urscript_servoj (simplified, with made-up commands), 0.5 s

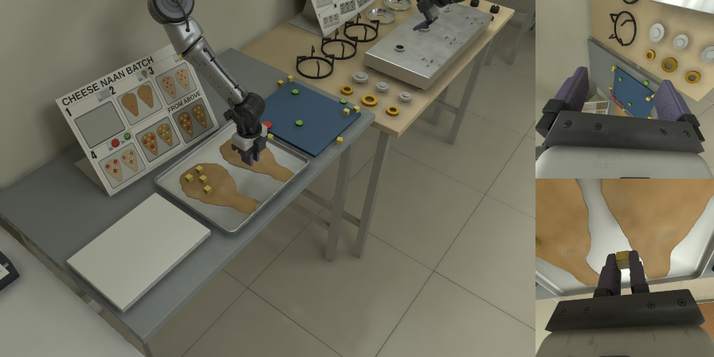R joints 36 55 -92 84 56 -43 20, 349 -394 67, 0 1 -100, -42 91 0, 16. L joints 11 64 -55 129 87 -84 -12, 156 247 292, -64 -31 -71, 64 30 -71, 94. Torso joints 687. Base. Camera 1310 -779 1065, -63 29 -72, 41 91 1
right: servoj([0.6326, 0.9594, -1.6094, 1.4599, 0.9785, -0.7487, 0.3438])
right: rq_move(212)
left: servoj([0.1865, 1.1254, -0.9664, 2.2574, 1.5245, -1.4693, -0.2102])
left: rq_move(0)
set_torso([0.687])
set_base([0.000, 0.000, 0.0000])

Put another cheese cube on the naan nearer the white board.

right: servoj([0.6142, 0.9462, -1.6091, 1.1255, 1.3244, -0.5977, -0.1438])
right: rq_move(222)
left: servoj([0.1860, 1.1242, -0.9673, 2.2559, 1.5231, -1.4695, -0.2107])
set_base([0.000, 0.000, 0.0001])
